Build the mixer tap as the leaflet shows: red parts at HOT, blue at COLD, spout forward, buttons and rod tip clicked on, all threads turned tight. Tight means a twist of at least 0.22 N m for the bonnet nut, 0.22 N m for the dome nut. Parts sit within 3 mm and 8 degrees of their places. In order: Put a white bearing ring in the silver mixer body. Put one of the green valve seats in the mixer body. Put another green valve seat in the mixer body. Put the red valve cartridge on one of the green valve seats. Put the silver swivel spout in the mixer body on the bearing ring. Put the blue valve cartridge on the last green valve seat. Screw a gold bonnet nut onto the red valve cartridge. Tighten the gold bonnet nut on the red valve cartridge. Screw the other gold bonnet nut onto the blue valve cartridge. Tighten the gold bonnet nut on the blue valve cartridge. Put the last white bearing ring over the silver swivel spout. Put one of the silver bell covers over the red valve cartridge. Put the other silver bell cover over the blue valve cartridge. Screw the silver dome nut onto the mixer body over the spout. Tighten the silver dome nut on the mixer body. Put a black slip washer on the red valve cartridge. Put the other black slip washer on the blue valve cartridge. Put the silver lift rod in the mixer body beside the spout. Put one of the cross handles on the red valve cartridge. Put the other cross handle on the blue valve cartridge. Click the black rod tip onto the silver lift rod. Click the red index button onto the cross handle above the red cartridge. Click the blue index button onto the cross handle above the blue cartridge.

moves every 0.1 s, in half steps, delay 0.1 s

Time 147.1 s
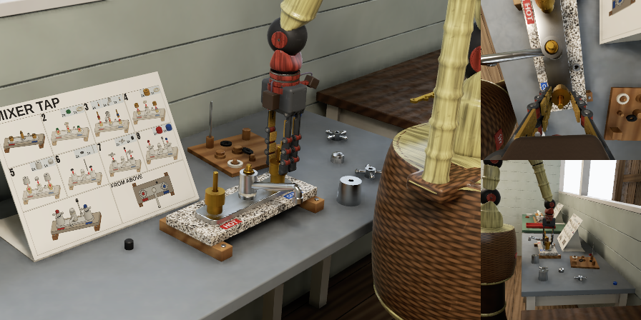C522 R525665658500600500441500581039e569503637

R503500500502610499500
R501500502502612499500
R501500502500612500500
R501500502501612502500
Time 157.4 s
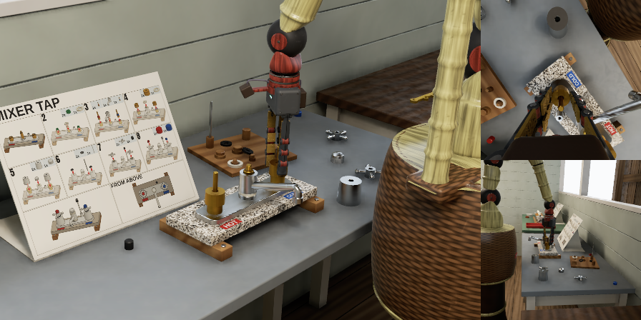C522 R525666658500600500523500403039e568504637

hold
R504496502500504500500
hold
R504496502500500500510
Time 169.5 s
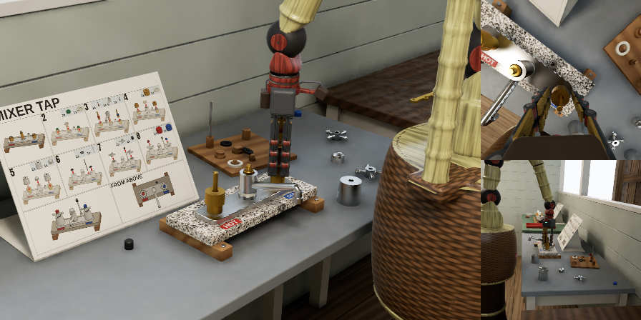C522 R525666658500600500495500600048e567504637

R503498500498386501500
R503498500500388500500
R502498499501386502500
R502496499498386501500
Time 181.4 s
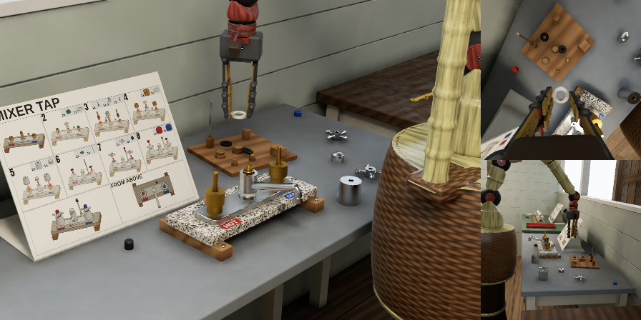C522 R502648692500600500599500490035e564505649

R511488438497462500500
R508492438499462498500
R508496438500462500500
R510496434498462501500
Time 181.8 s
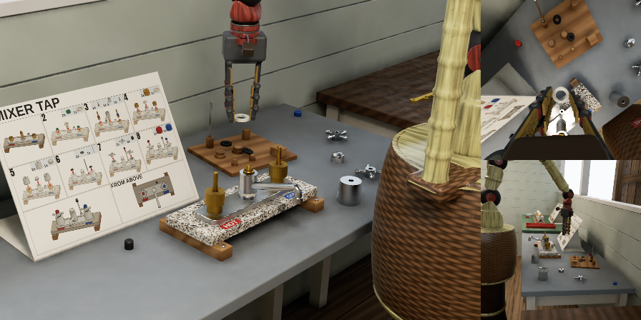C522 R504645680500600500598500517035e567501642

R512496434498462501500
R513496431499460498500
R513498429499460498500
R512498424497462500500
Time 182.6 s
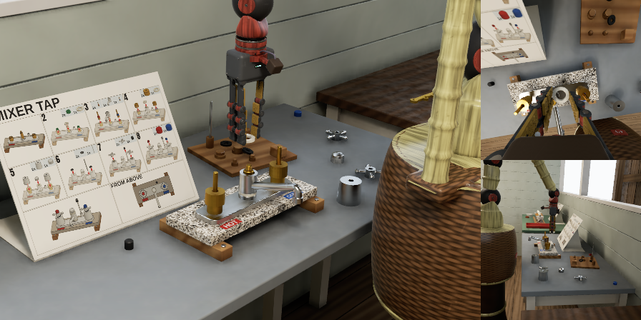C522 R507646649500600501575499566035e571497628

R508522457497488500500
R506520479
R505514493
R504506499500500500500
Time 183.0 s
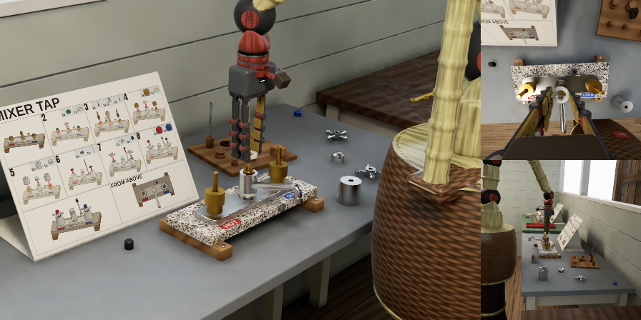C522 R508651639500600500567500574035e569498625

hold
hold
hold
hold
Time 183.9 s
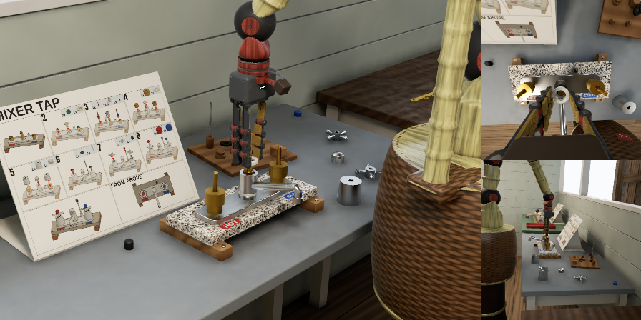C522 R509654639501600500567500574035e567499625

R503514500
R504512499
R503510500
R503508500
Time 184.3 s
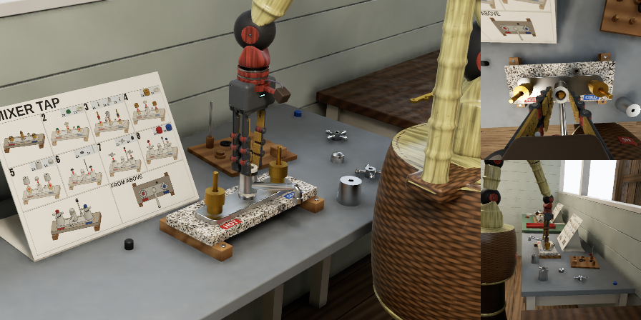C522 R509658639501600500567500574035e564501625

hold
hold
hold
R504500499500500500511
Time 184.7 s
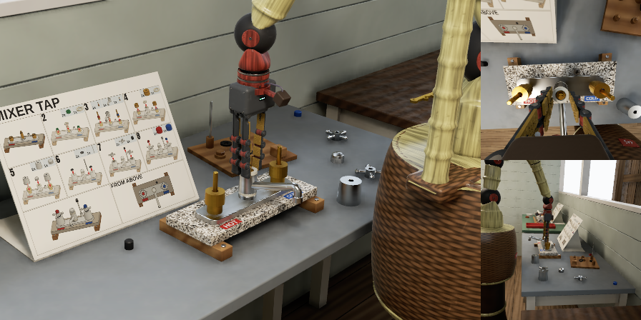C522 R509659639500600500567500574035e564502626

hold
hold
hold
R502496499
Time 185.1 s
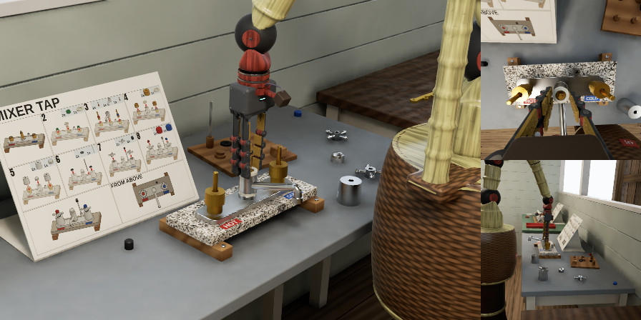C522 R509660639500600500567500574038e563502626

hold
hold
hold
R503474500500500500518
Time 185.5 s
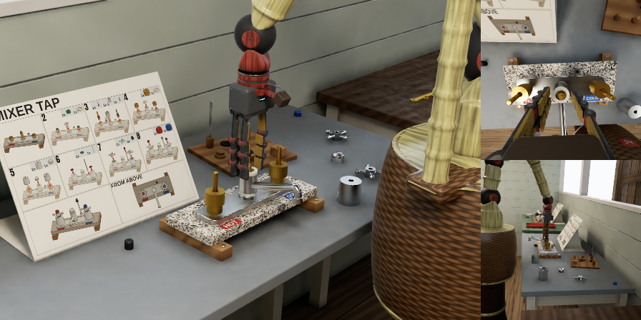C522 R509660639500600500567500574047e563502626

R507450502
R529432515
R560436528
R583456542
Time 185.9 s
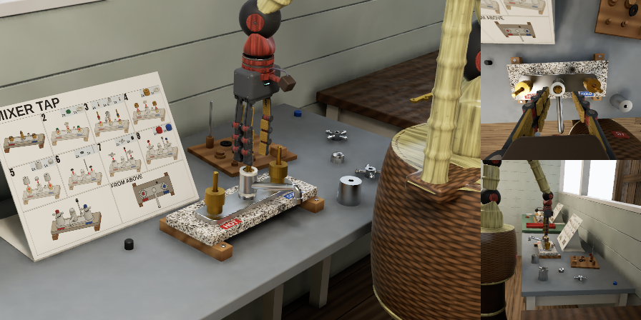C522 R512650641500600500567500574055e570497625

R601480551
R608496553
R608500553
R608500553
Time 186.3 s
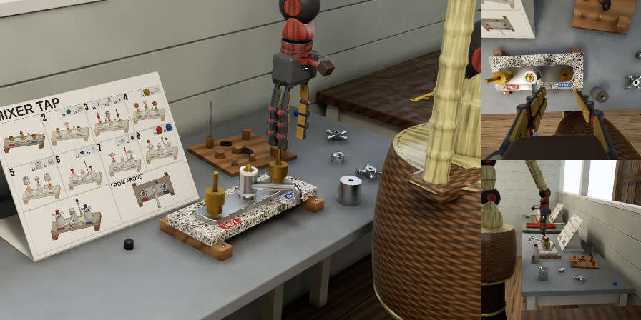C522 R532646651499600500567501574065e585491626

R609498554502500499500
R609498554
R608502553
R597528546
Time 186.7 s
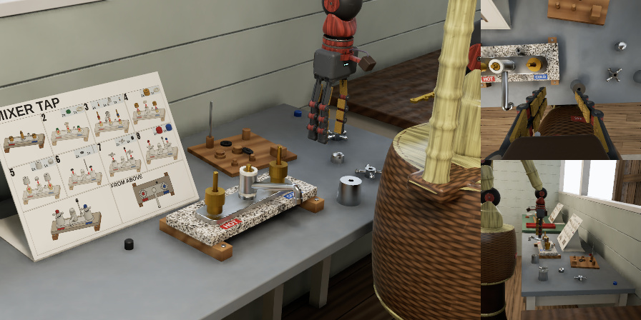C522 R554646662499600499567501574065e597489628

R579556538
R548580522
R521588509
R507580499
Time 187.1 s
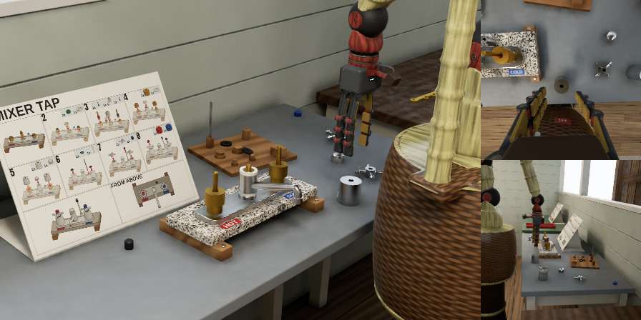C522 R567659669499600499567501574065e596493636

R503562497
R503538497
R506520498
R503506500
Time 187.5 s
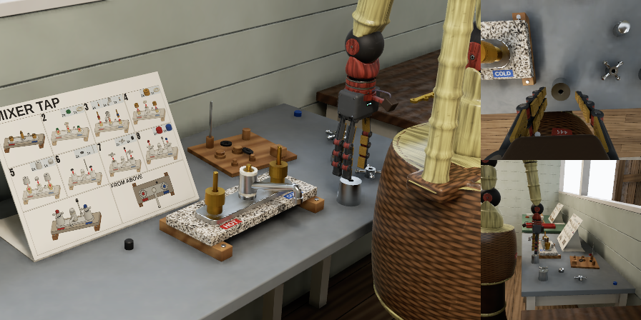C522 R567671668500600500567500574065e587501646

hold
hold
hold
R502512499
R503524497
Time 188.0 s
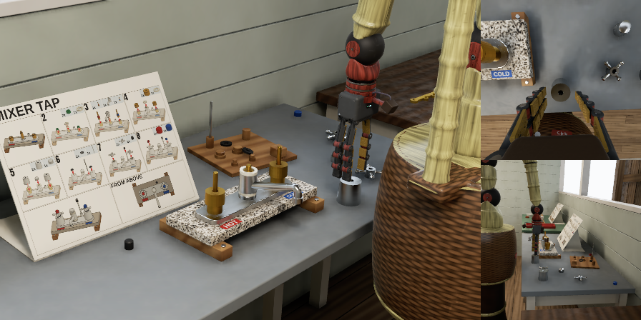C522 R567671668500600500567500574065e587502647

R503530497
R503524500
R504518499
R504510499
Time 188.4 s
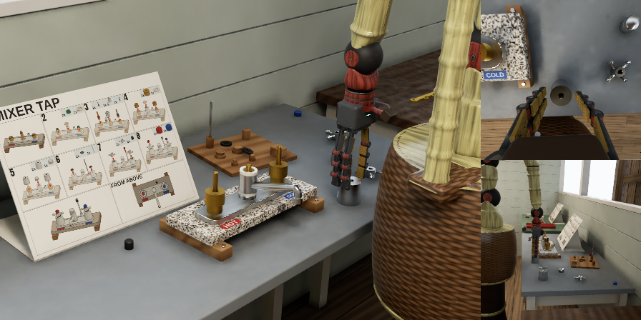C522 R567677668500600500567500574065e583507650

R503504497
hold
hold
hold
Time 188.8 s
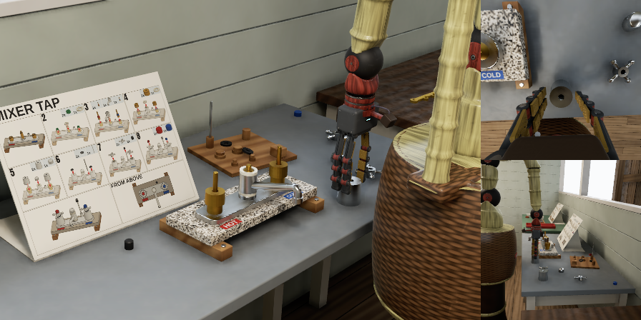C522 R567679668500600500567500574065e582508652

R503498500498500501460
R503498500498500501460
R503498500500500500460
hold
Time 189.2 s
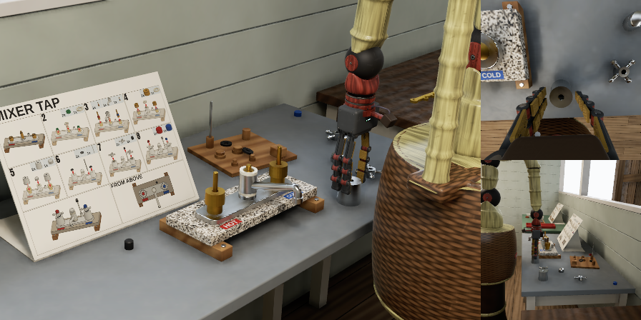C522 R567679668500600500567500574065e582508652

hold
R503496500500500500460
R503496500500500500460
R503496500500500500490
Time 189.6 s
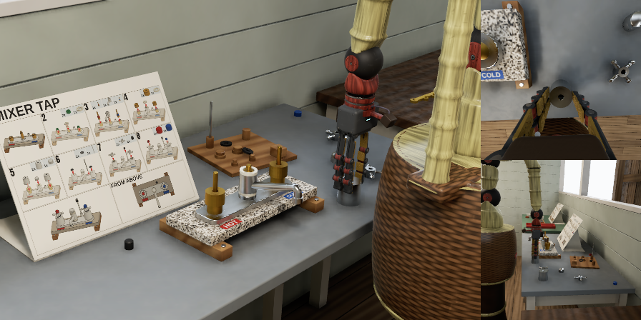C522 R567679668500600500567500574049e582508652

R502496499500500500490
R502496499501500502490
hold
R503498500
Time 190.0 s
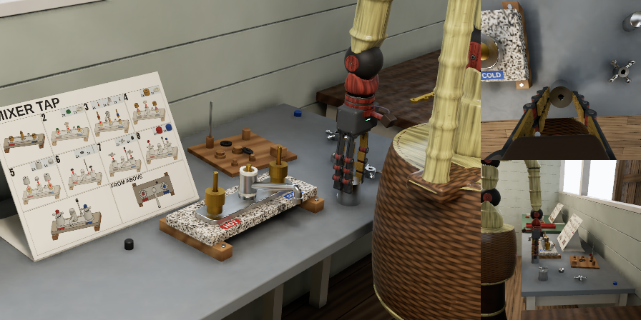C522 R567679668500600500567500574049e582508652

hold
hold
hold
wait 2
R503474500
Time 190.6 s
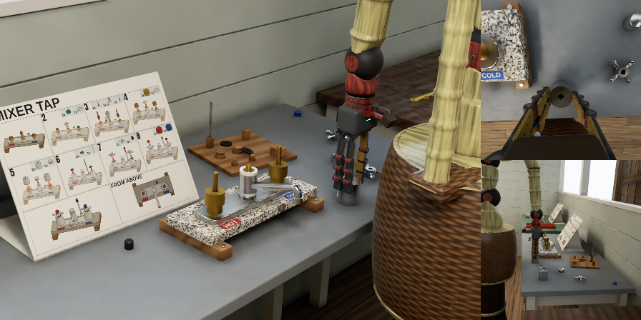C522 R567679668500600500567500574049e582508652

R503450500
R501420502
R503402497
R499388498
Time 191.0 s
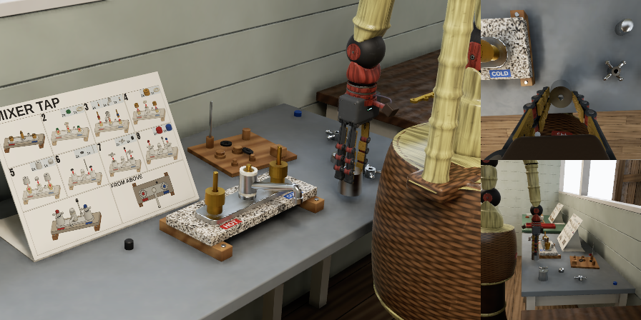C522 R567670668500600501567500574049e587501646

R493386495
R480390488
R462400477
R440418464
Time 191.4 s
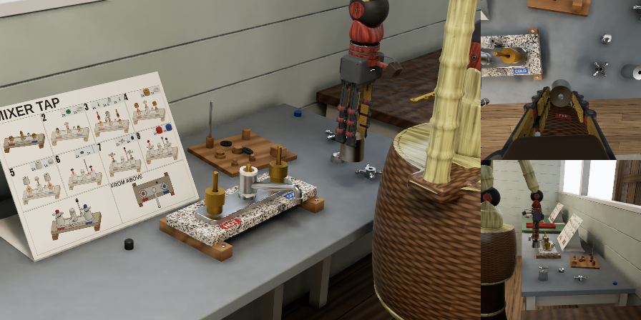C522 R565648667499600501567500574048e602488629

R424438454
R412462446
R407480440
R406492438
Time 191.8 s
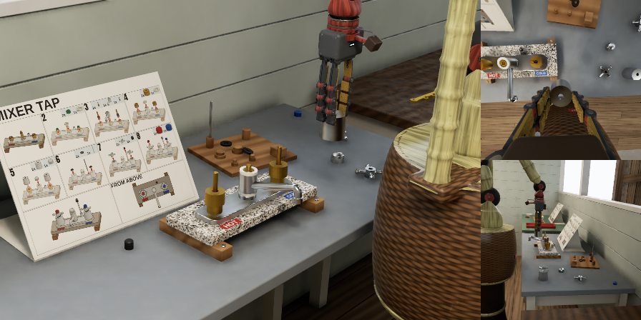C522 R551635658501600502567498574048e605484621

R407496437
R407498437
R406498436
R404498437
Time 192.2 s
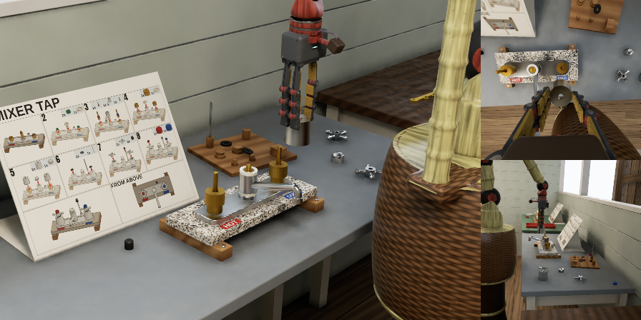C522 R531634646501600501567499574048e595486621

R404496437
R406498438
R407500440
R413506440
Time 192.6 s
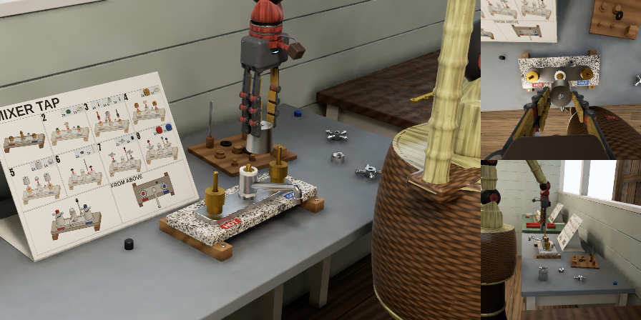C522 R511634633500600501567499574048e582489619

R419510445
R438516458
R457522471
R479522484
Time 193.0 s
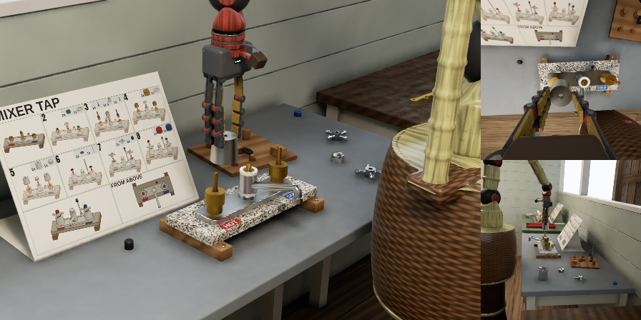C522 R495636623501600501567499574048e569494616

R495516494
R503506497
hold
hold
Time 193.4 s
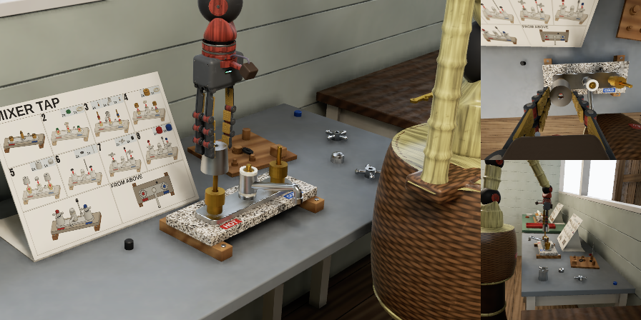C522 R492640621500600500567500574048e565496616

hold
hold
hold
R503496500
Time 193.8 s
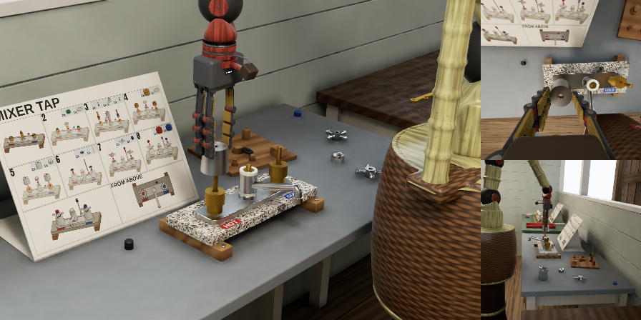C522 R491641620500600500567500574048e565497616

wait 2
R503512500
R503528500
R504538502
R503538500
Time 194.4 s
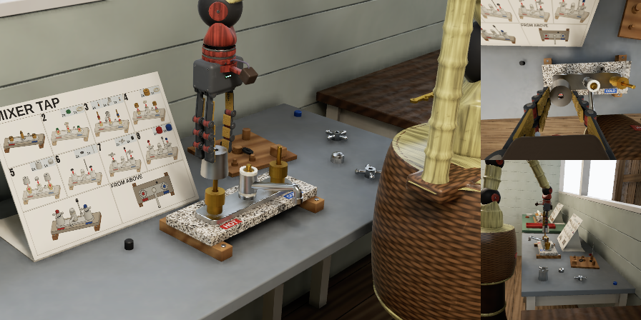C522 R492644621500600500567500574048e563498616

R503536500
R503532500
R504524499
R504520499
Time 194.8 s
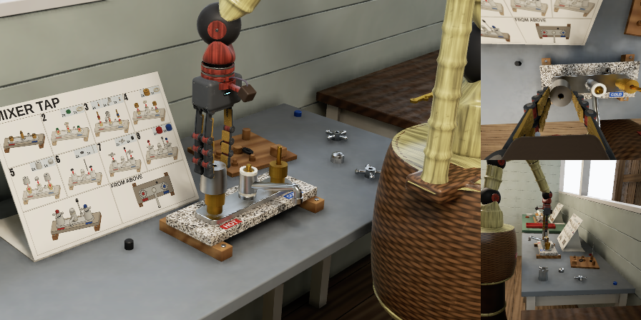C522 R491652621500600500567500574048e558502616

R502514499
R503518500
R503520500
hold
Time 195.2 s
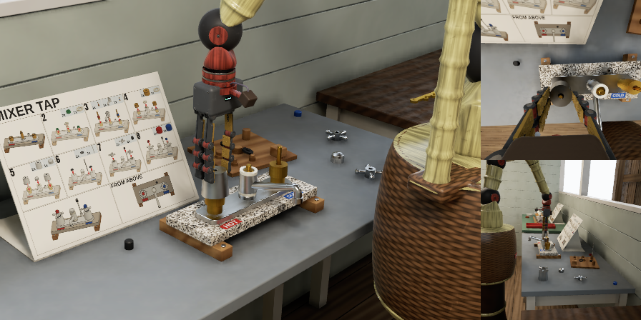C522 R492654621499600500567500574048e557503617

hold
hold
R503506500
R503496500
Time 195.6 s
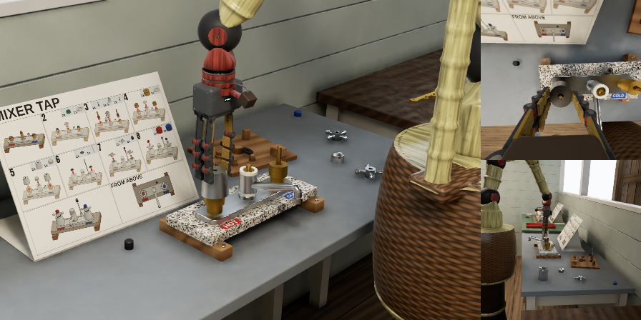C522 R491654621500600500567500574048e556504617

R502494499
hold
R506500498
R506506498
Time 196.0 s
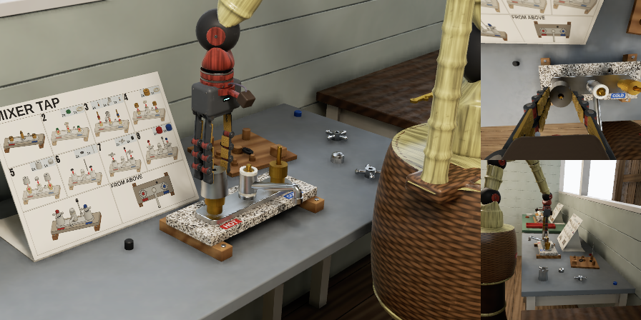C522 R491654621500600500567500574048e557503616

R506510498
R504516499
hold
R504516499
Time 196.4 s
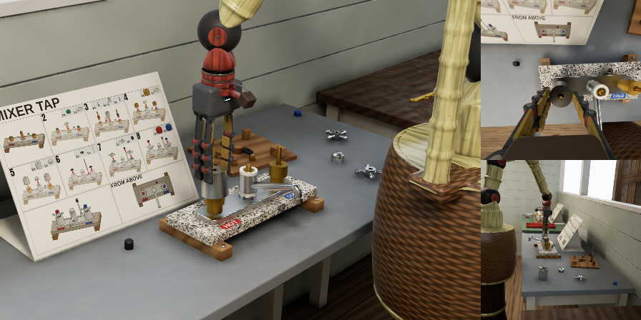C522 R491654621499600501567500574048e556503616

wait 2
R504506499
R504496499
R506494500
hold
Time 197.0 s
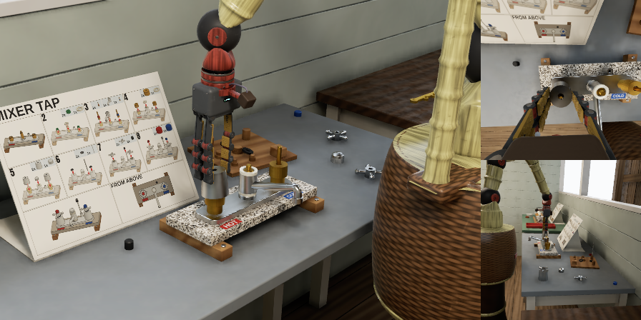C522 R491654621500600500567500574048e556503616

R507500502
R506504500
R506510500
R506514500
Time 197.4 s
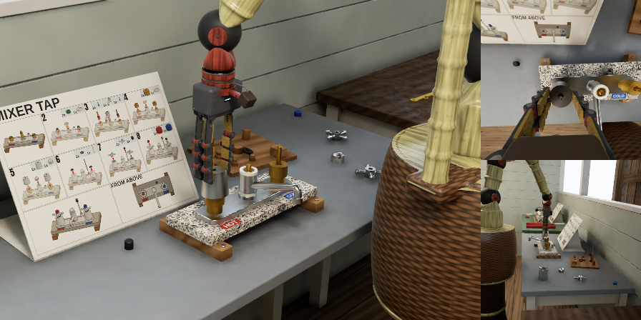C522 R491654621499600500567500574048e557503617

R506516500
hold
hold
R506506500
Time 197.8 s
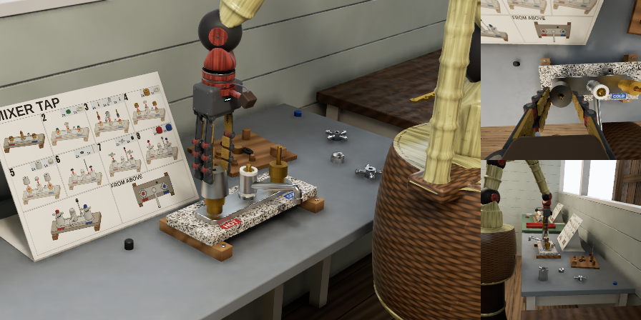C522 R491654621499600500567500574048e556503617

R506496500
R507494499
R507496496
R507500496
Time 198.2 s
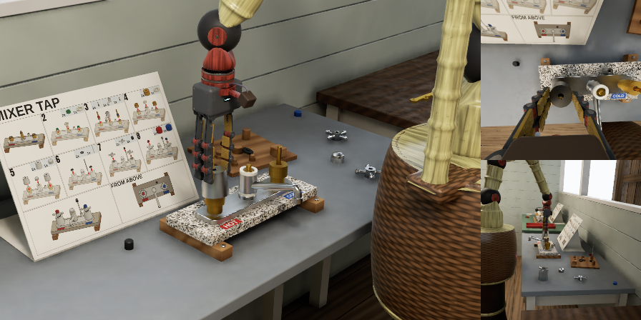C522 R491654621500600500567500574048e557503617

R507504496
R506510498
R506514498
R506516498
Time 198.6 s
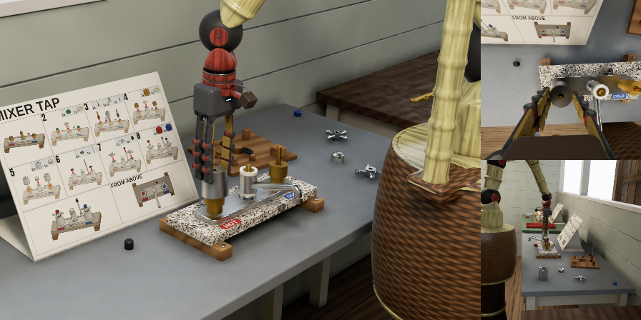C522 R491654621499600500567500574048e557503616

hold
hold
R507504499
R506496498
R504494499
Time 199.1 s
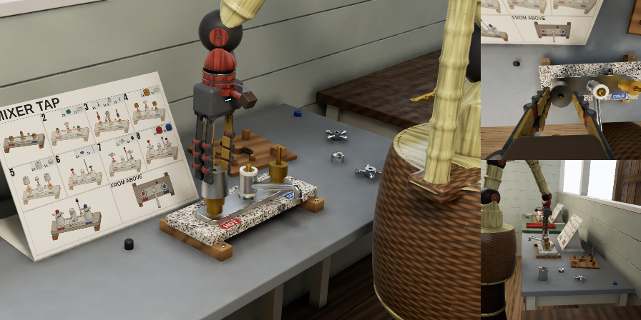C522 R491654621499600501567500574048e557503616

R502494499
R502500499
R502504499
R502510499
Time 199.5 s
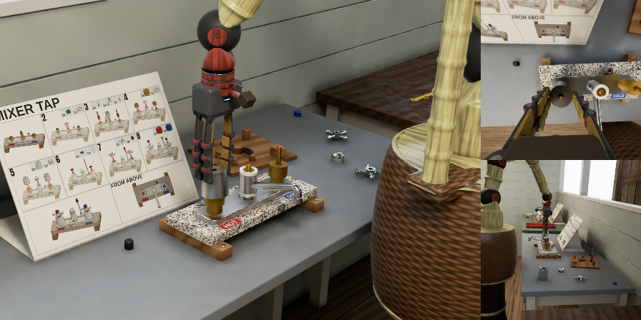C522 R491654621500600500567500574048e557503616

R502514499
R502516499
hold
hold
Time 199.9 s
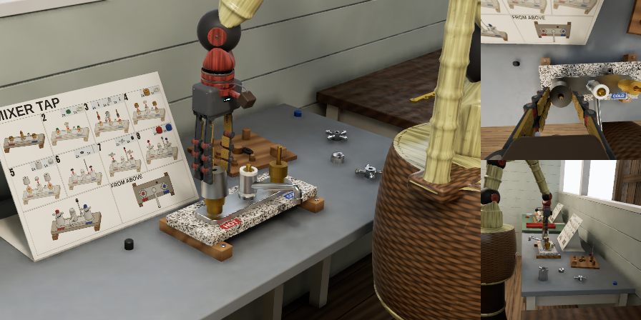C522 R491654621500600500567500574048e556504616

R502508499
R502502499
R502496499
R504492499
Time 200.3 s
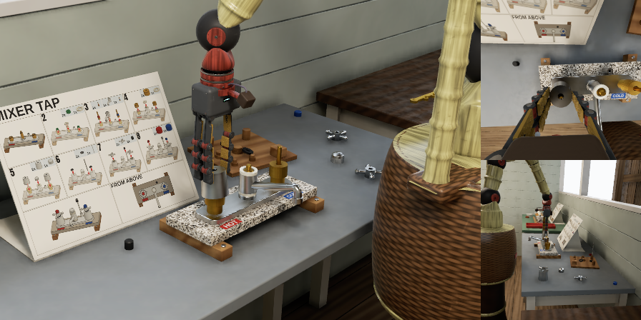C522 R491654621500600500567500574048e556504616

R506490498504500505500
R507490496508500509500
R509490495510500512500
R509492498510500512500
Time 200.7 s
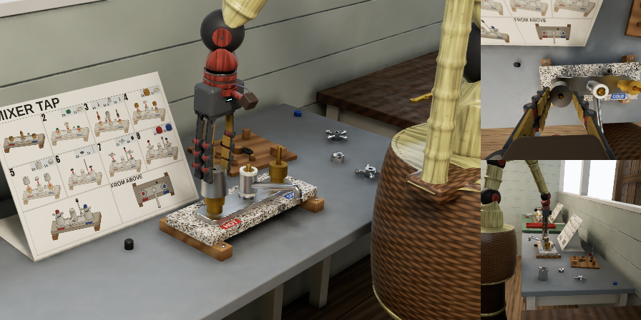C522 R491653620496600504567500574048e558502615

hold
hold
hold
hold
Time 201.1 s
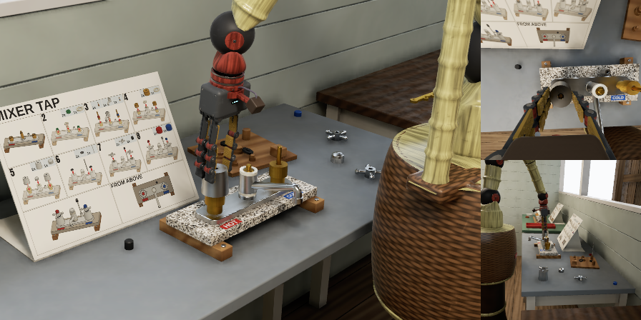C522 R492653620492599508567500574048e561501614

hold
R504496499501500502500
hold
hold
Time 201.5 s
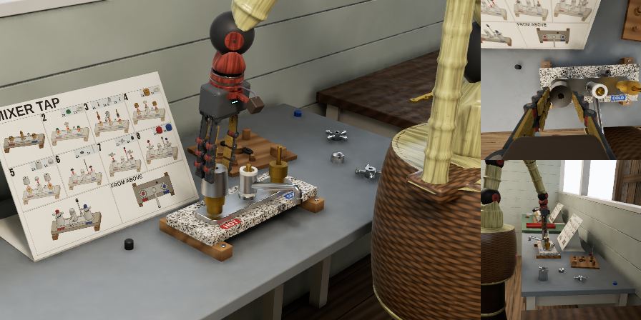C522 R492653620492599508567500574048e561501614

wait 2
R504496499
R504498499
R504502499
R503504500
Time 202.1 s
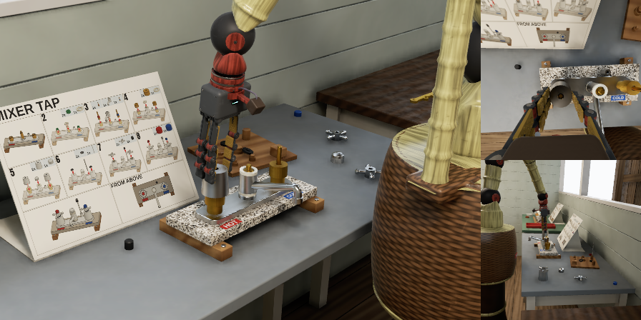C522 R492653620492599508567499574048e561501614

R503504500
R502502499
R503502500
R503502500
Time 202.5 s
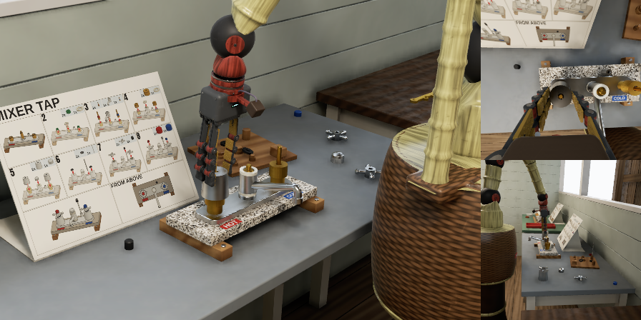C522 R492655620492599508567499574048e560502614

hold
hold
R503512500
R503526500
R503536500
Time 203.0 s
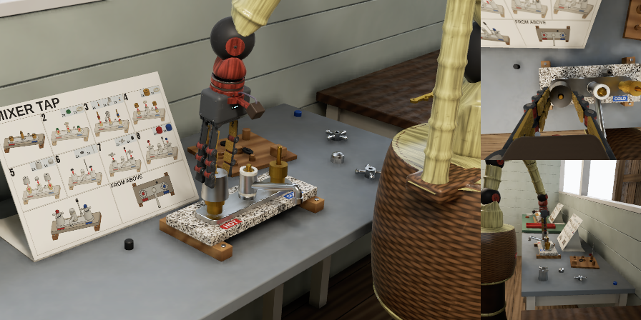C522 R492656620492599508567500574048e559503614

R502532499
R503524500
R503516500
hold
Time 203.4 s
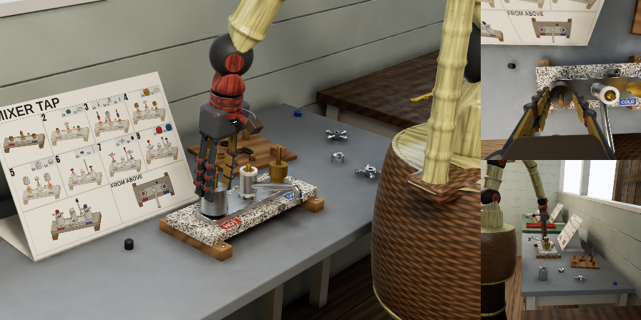C522 R492664620492599508567499574048e555507614

hold
R503504500500500500511
hold
hold
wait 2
